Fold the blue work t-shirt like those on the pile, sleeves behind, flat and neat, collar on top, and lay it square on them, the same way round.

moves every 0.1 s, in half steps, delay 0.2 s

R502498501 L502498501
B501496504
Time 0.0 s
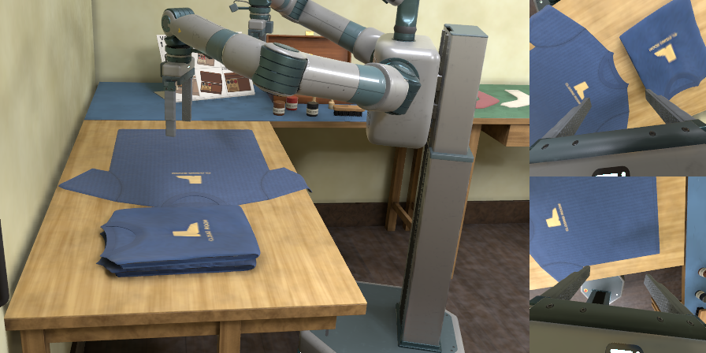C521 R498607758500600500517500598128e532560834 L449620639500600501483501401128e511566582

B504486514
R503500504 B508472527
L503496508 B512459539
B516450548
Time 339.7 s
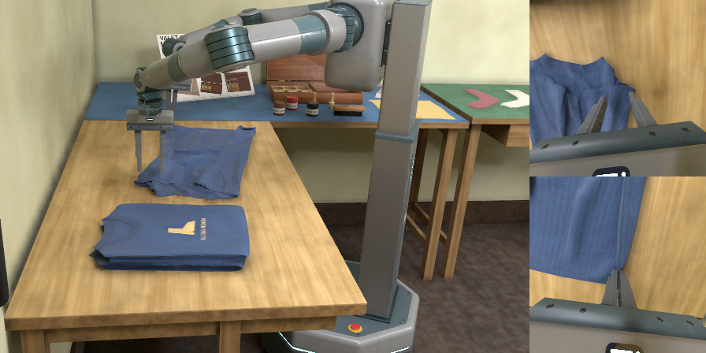C521 R421666799494600499401494486004e493579849 L425664672500600500401500486052e482562618

L519474511
L516482508
hold
L505494503
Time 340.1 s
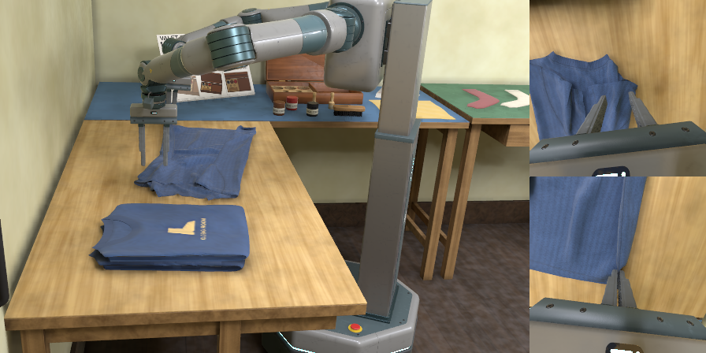C521 R421666799494600499401494486004e493579849 L427659674500600500401500486052e483561617

hold
hold
L506496501
L513498501500500500497
L520498500
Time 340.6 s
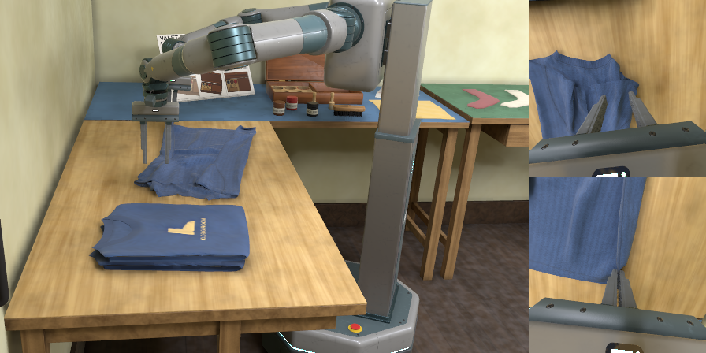C521 R421666799494600499401494486004e493579849 L428658674500600500401500486052e484561617

L527500499
L534504498500502500500
L540506499500502500497
L543510498
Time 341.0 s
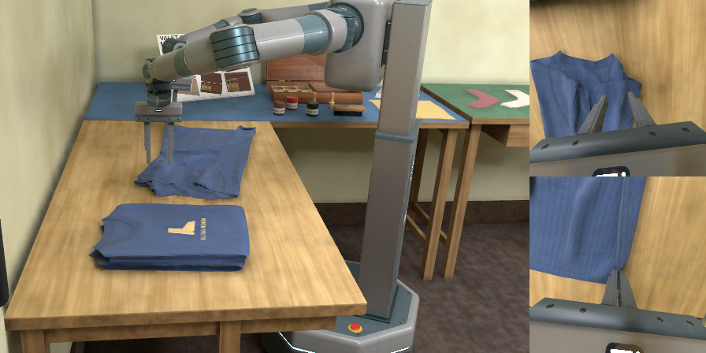C521 R421666799494600499401494486004e493579849 L431659674500600500401500486049e485561616

L543512498500502500500
L541516497
L538520498500504500496
L534526498
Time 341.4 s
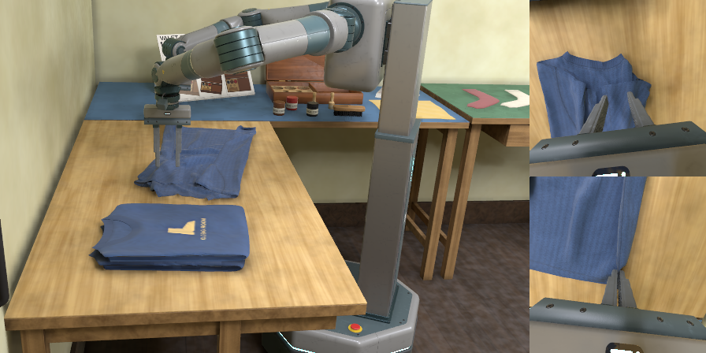C521 R421666799494600499401494486004e493579849 L437660674500600500401500488046e488562613

L529530498
L523534498500502500500
L516536499
L510534498
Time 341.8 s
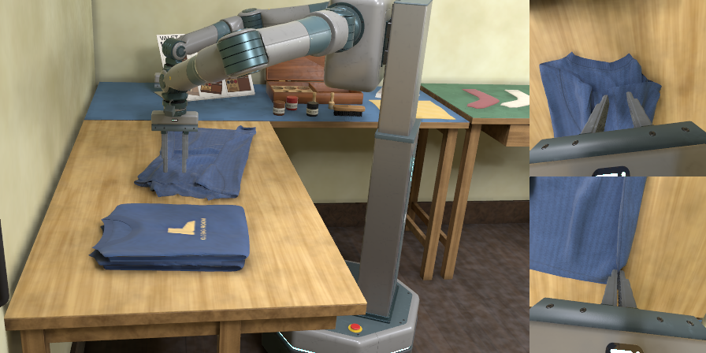C521 R421666799494600499401494486004e493579849 L442665673500600500401500489042e490563612

L507532499
L504526500
L502518501
L502510501
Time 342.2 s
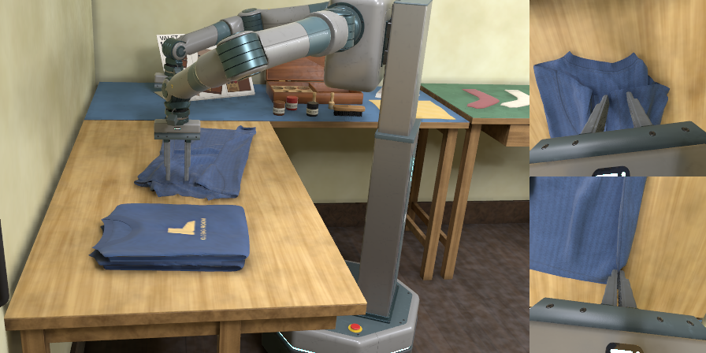C521 R421666799494600499401494486004e493579849 L444671673500600500401500490042e490565612

hold
hold
hold
hold
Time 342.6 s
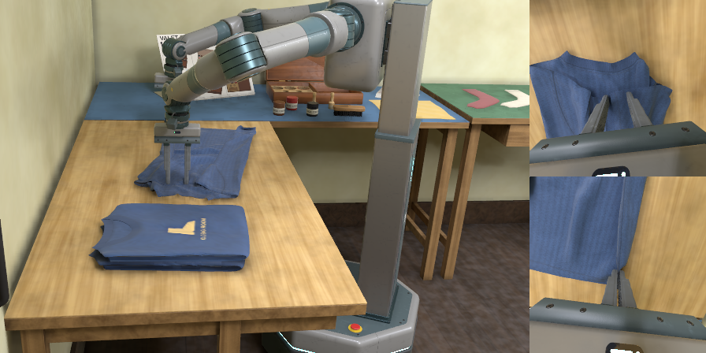C521 R421666799494600499401494486004e493579849 L444673673500600500401500490042e489566613

L497498501500500500490e490492507
L493498501500500500490e486494511
L489498499500500500490
R504498502 L487498499500500500490
L487498499500500500490
L487498499
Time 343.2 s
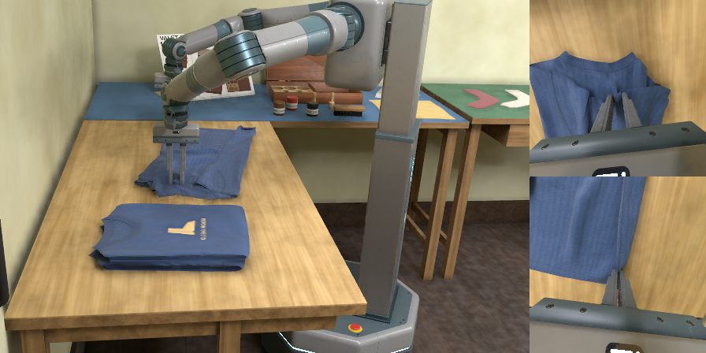C521 R421666799494600499401494486004e493579849 L442673673500600500401500490021e488565613

L491498500
hold
hold
hold
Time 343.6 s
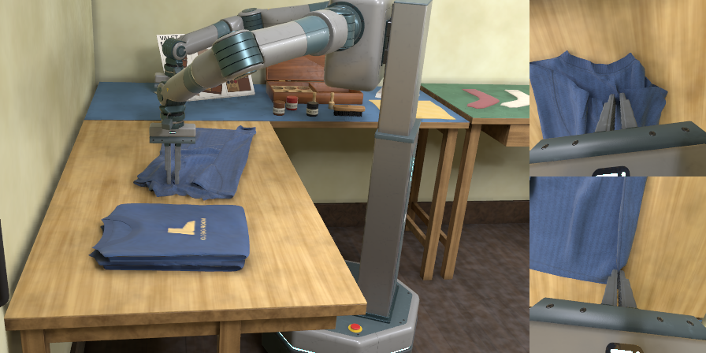C521 R421666799494600499401494486004e493579849 L440673672500600500401500490012e487565614

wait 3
L500498500500500500494
L497498501500500500494
hold
L497498501
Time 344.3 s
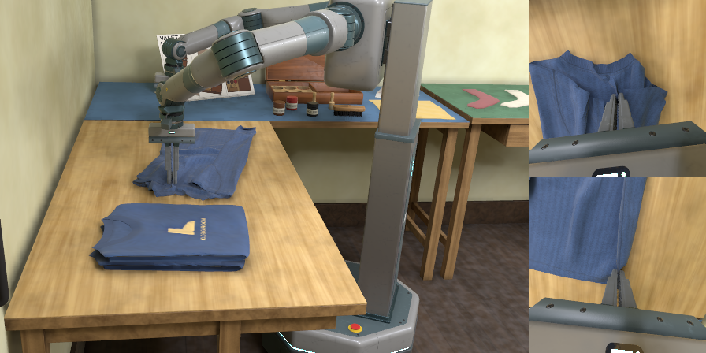C521 R421666799494600499401494486004e493579849 L440673672500600500401500490005e487565614

L500498500
L500498500499500502490
hold
hold
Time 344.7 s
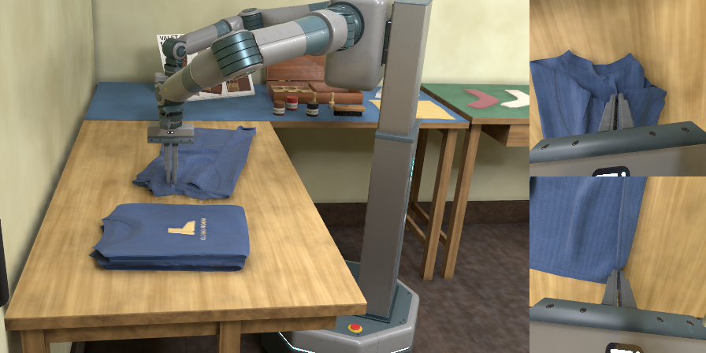C521 R421666799494600499401494486004e493579849 L439673672501600500401501490005e487565614

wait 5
L502492501
L502484501
L500474500
L497466501
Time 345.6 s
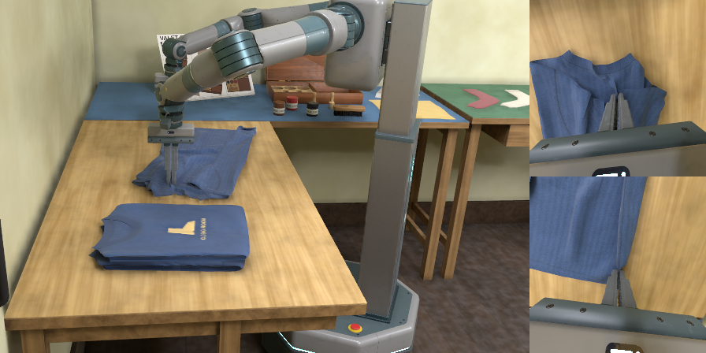C521 R421666799494600499401494486004e493579849 L439673672500600500401500490005e487565614

L496458500
L496452500
L496450498
L496454498
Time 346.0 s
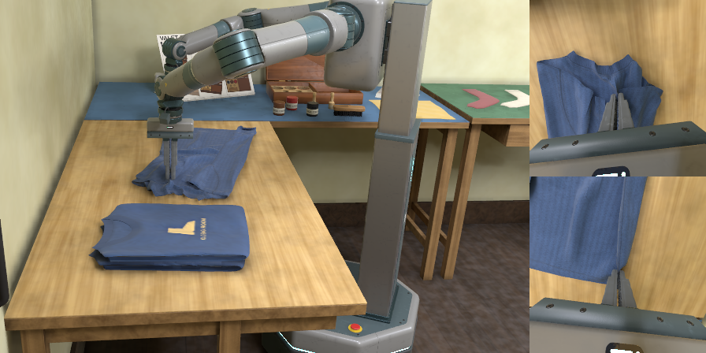C521 R421666799494600499401494486004e493579849 L438668672500600500401500490004e488564613

L497462501
L499472502
L500482500
hold
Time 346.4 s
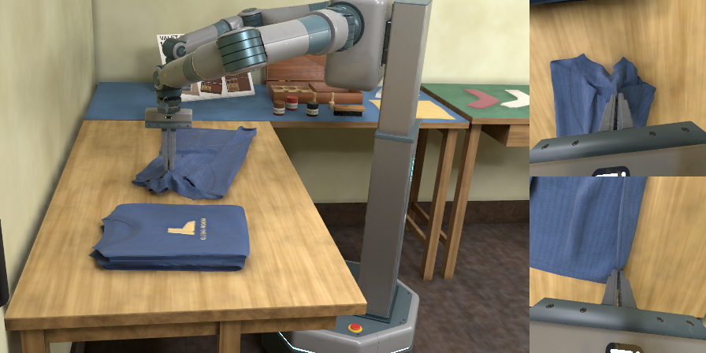C521 R421666799494600499401494486004e493579849 L437661672500600500401500490004e490562612

L502494501
hold
hold
hold
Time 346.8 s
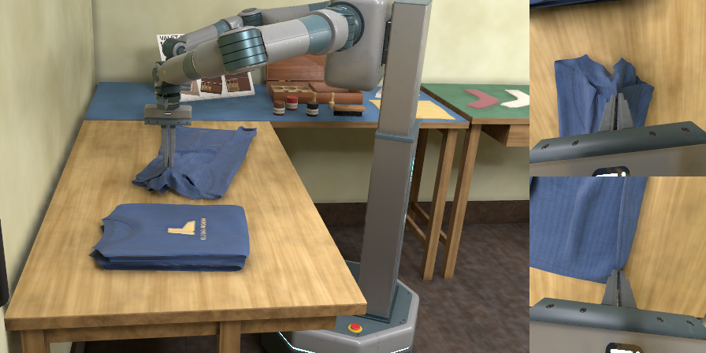C521 R421666799494600499401494486004e493579849 L437660672500600500401500490004e490562612

R497494501499500502500
R491490500498500504500
R482484501499500506500
R476480500498500508500
R467480500499500511500
R459480498499500513500
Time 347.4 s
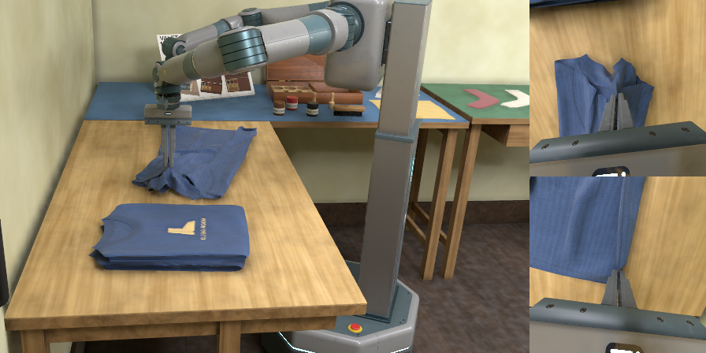C521 R420665799492600499401492486004e493578849 L437660672500600500401500490004e490562612

R452486500498500514500
R450494499497500516500
R452506500499500517500
R453518500500500515500
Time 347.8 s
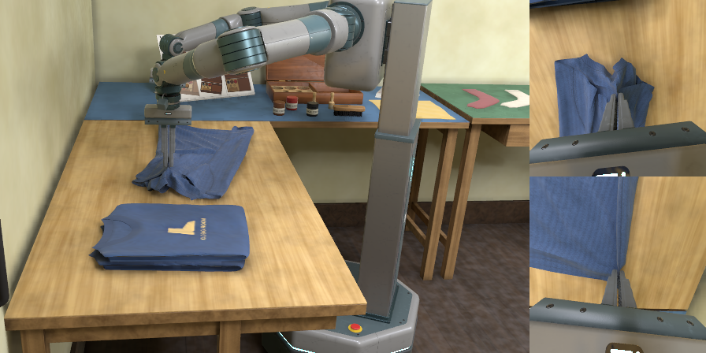C521 R413662799486599498402486486004e492578847 L437660672500600500401500490004e490562612

R460528501499500513500
R465534499499500513500
R474534499499500511500e497522474
R480532500498500508500
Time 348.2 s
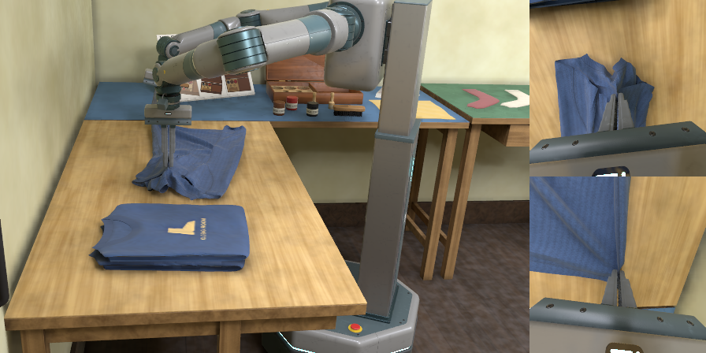C521 R405664799479598497403478487004e492580844 L437660672500600500401500490004e490562612

R485524500499500506500
R490520502
R496512500500500504500
hold
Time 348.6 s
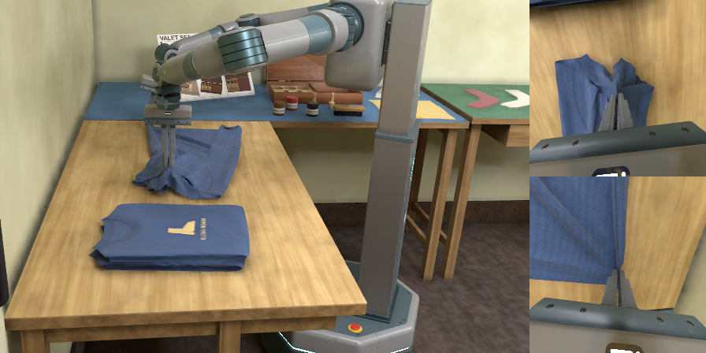C521 R401670798474597496404474487004e491583841 L437660672500600500401500490004e490562612

hold
hold
hold
R507486499499506497530
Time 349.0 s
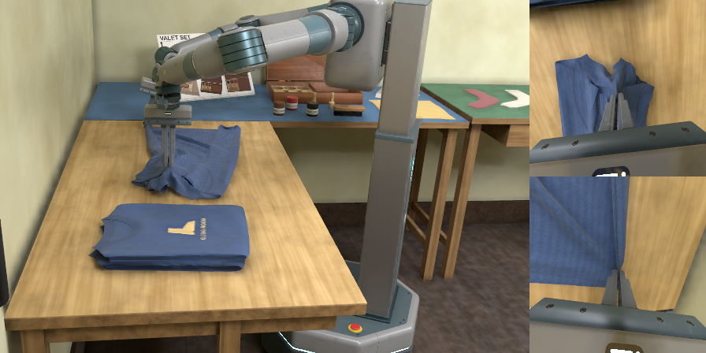C521 R400672798473596496405473487004e491585840 L437660672500600500401500490004e490562612

R511476496497512492532
R514466493497514492500
R519462493497514492500
R519460493498510495500
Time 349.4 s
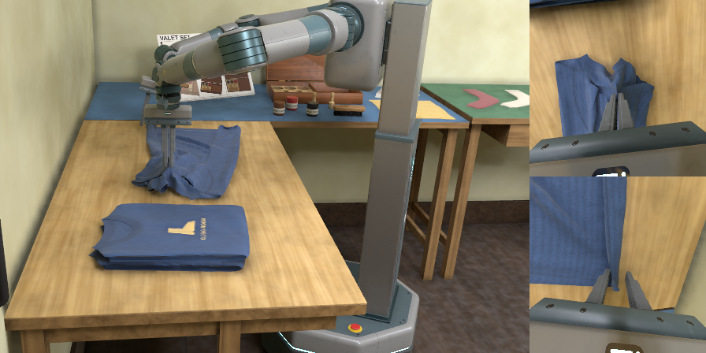C521 R401670798475597496404474490036e491584840 L437660672500600500401500490004e490562612

R518460495498508495503
R519460493499506497500
R519462493499506497500
R519460491499506497500
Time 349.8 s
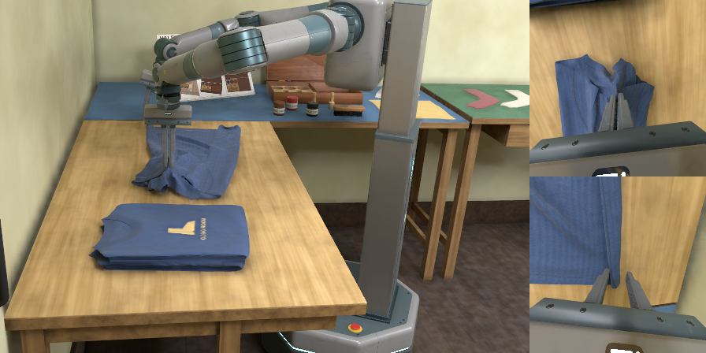C521 R403664797478597497403478496039e491580841 L437660672500600500401500490004e490562612

R516462494499506497500
R513472495499504497500
hold
hold
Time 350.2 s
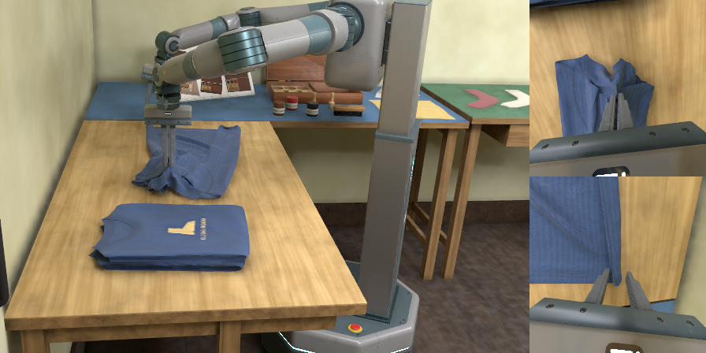C521 R406658795479598497402479500039e491577843 L437660672500600500401500490004e490562612

R504496502
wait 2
L501496503
R506498507 L499496506 B500500502
R508498512500502500500 L499498511500502500500 B500501504
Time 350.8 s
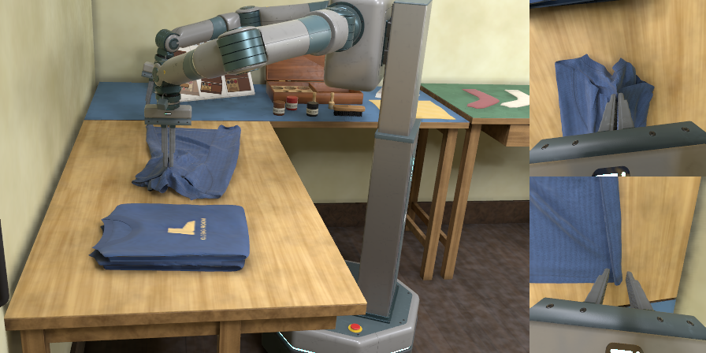C521 R406657795480598497402479500039e491576843 L437660672500600500401500490004e490562612

R509498519e504494511 L497498516 B500501505
R511498525500504500500 L497498521500504500500 B501502507
R512496532500504500500 L494498528500504500500 B501502509
R515496540500506500500 L491498533500506500500 B501503511
